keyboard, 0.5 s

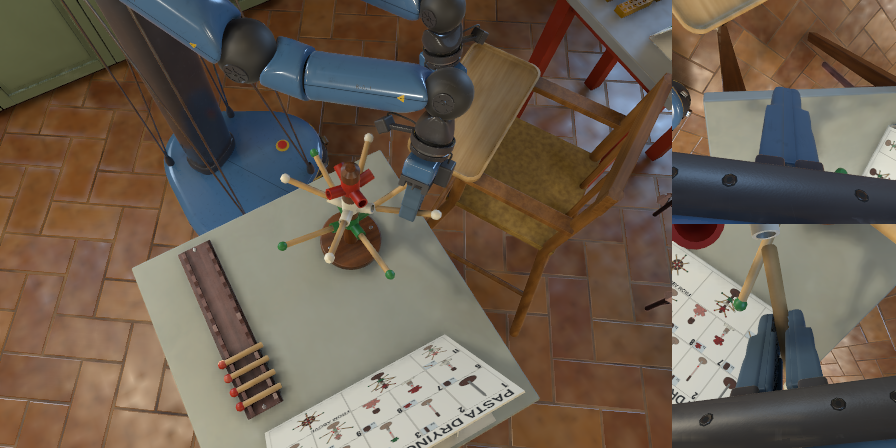R 107 828 362, -18 88 -44, 42 47 78, 10. L 190 881 599, 13 95 -27, 39 -30 -87, 0. Base. Camera 1859, -3 93 38, 100 3 0

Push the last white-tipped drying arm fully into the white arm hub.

R> a13 f5 w4 x5
